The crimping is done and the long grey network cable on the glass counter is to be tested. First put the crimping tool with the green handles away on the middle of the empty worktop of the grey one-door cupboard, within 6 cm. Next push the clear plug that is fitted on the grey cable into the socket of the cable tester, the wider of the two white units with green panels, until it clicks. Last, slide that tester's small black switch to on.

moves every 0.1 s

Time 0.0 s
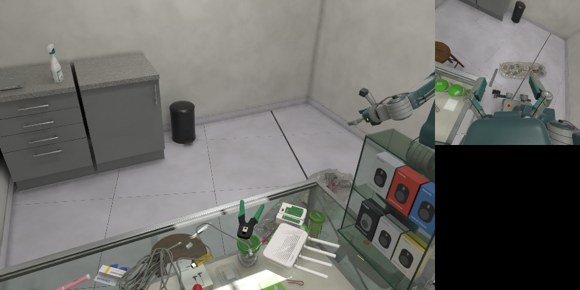C532 R636658553459556572570470564070

R500499501500500500464
R493500500500499501500
R482502498500497502500
R468504495501494504500
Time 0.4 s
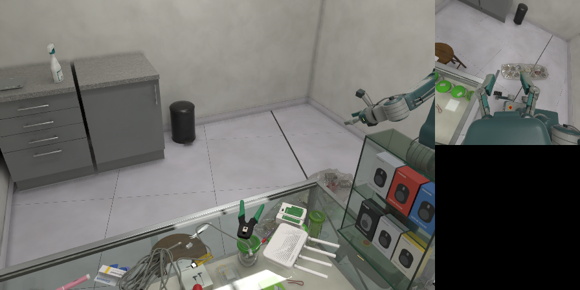C532 R632659552456555571569471566046

R455506493501491506500
R445509491501488507500
R440511489501486508500
R438512487500485508500
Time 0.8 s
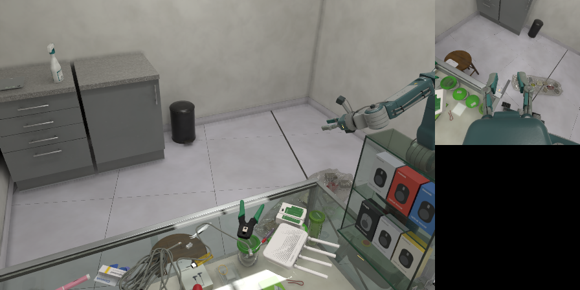C532 R606664547438548562559476578034

R438512486500484507500
R439514484500482507500
R440515483500481506500
R441517481499479505500
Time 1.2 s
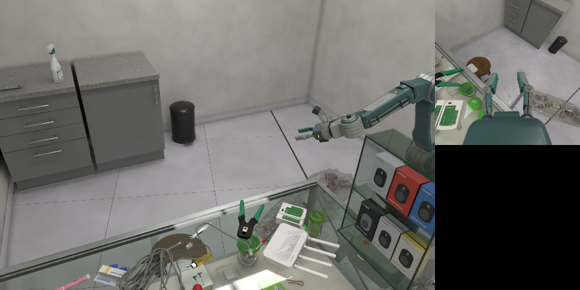C532 R582670541422543546541480589034

R443518478498478505500
R446520475498477504500
R448522473498475503500
R454523472498475502500
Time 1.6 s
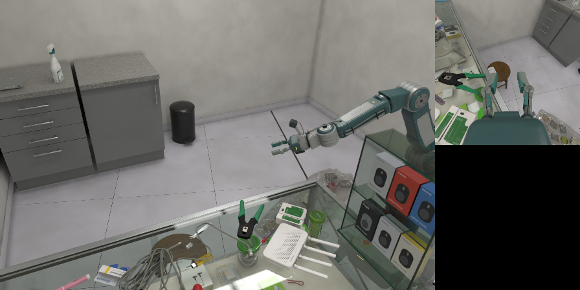C532 R554681528409540511506485599034

R460523471498474501500
R466524471498474500500
R472524471498474499500
R479523471498475497500
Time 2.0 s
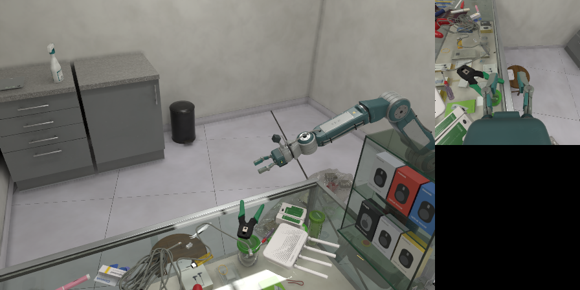C532 R540693515412541476468488594034

R484522472499475496500
R490522474500475495500
R496523476500475494500
R501522478501475493500
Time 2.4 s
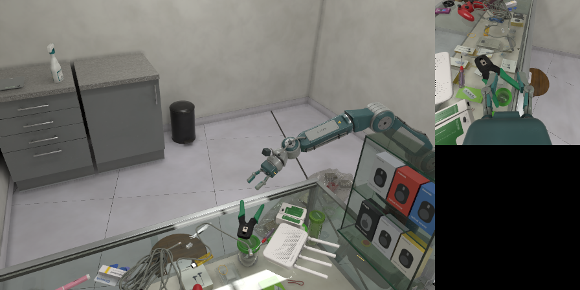C532 R536704504431548446435492576034

R505522480502476493500
R510521484503477492500
R513519488504478491500
R513514492504483493500
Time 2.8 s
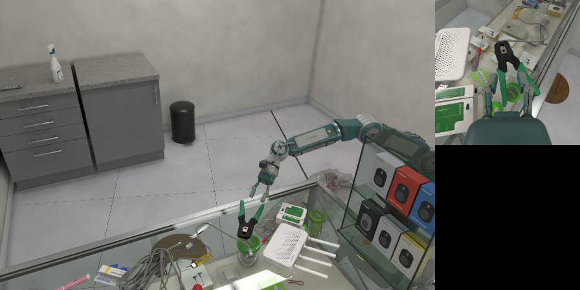C532 R540714497458558430414498550034

R511510495503488495500
R507505497502493497500
R503501500501497499500
hold
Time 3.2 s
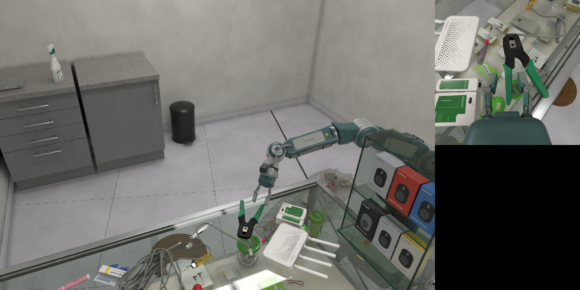C532 R542716496467562429409500542034

hold
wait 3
R502497500
R502496500
hold
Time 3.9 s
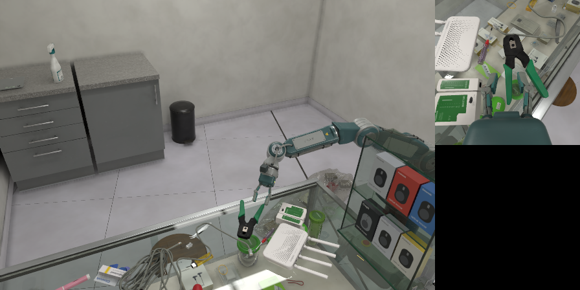C532 R542716496467561429409500542034

hold
R500505497500501500500
R498513494500502500500
R497518493500503500500
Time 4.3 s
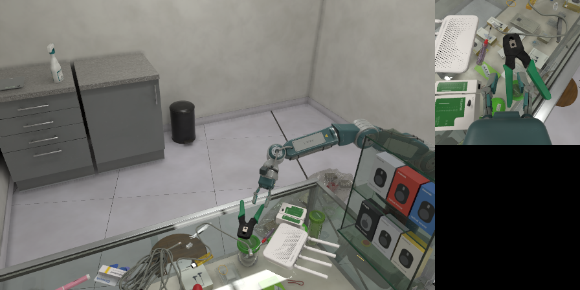C532 R541719495466562429410500544034

R497518493500503500500
R498516494
R499512496500501500500
R500510497
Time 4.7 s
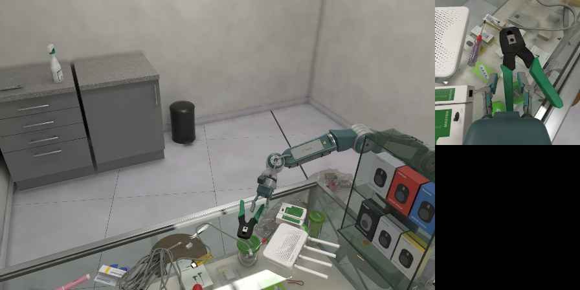C532 R540726492464562430411500546034

R500508497
R501504499
R501501500
hold
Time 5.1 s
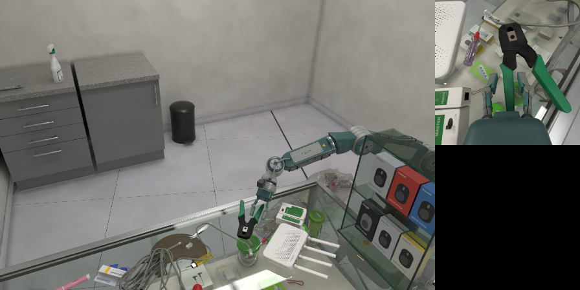C532 R540729491464562430411500547034

R501498501500500500466
hold
hold
R501499500
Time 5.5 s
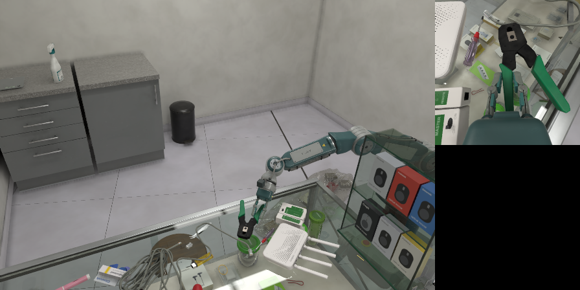C532 R540729491464562430411500547018

hold
hold
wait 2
R502488502
R503476503
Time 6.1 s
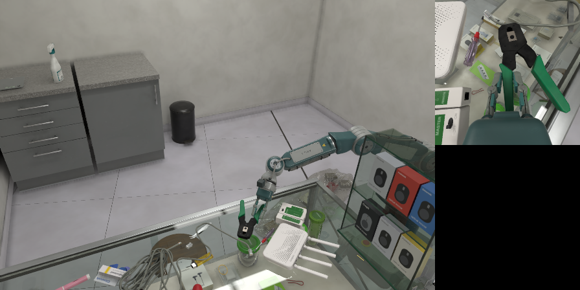C532 R540729491464562430411500547018

R503466505
R503464505499501501500
R503460504497505503500
R503457502494509505500
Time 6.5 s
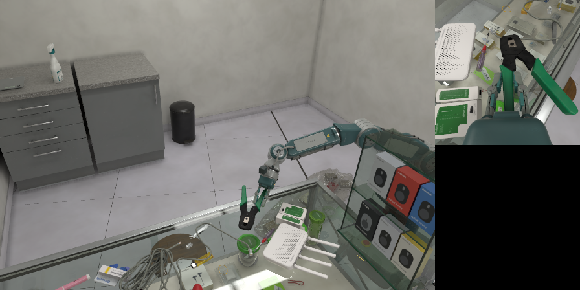C532 R541713493460560431413500550018

R504452501492513506500
R508450501491517507500
R514451503491519507500
R519454505492520506500
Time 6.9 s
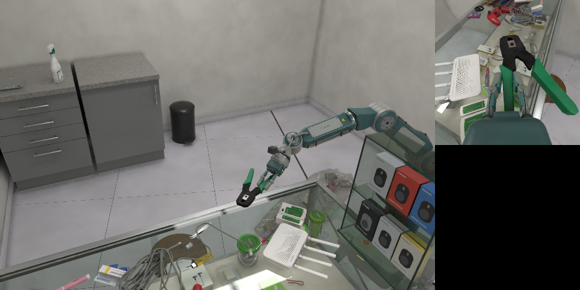C532 R543695494442548435425500567018

R525458506493520504500
R532463509494520503500
R540468511495520501500
R544474512496520500500
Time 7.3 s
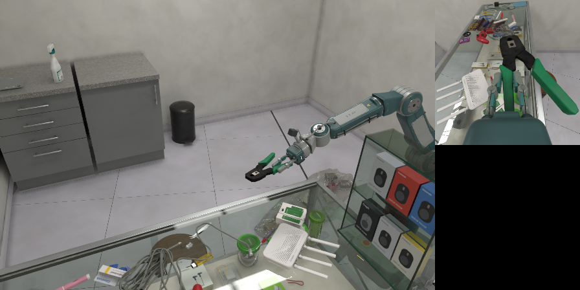C532 R558677498419539455453505588018

R533483509498514501500
R520493505500507500500
R513498504500504499500
R511496504499504499500
